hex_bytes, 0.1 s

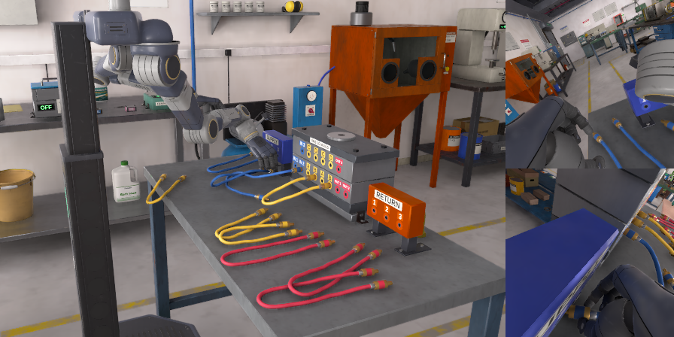R 71 574 1761, 22 96 16, 59 0 -81, 4, tips 15 33 124, 16 60 125, 7 44 72, -10 40 64, -21 39 57. L -128 428 1917, 42 91 -3, -78 34 -52, 19, tips 15 -23 124, 15 -71 125, 6 -44 74, -10 -40 66, -22 -39 60. Base. Camera 1445, 0 31 95, 100 0 0

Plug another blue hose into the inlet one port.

7D48057DF800800800FFF8008008008008008008008017F28017FF7F180A8017F0800800800800800800CB5800800800800800800800800800800800800800800800800800800
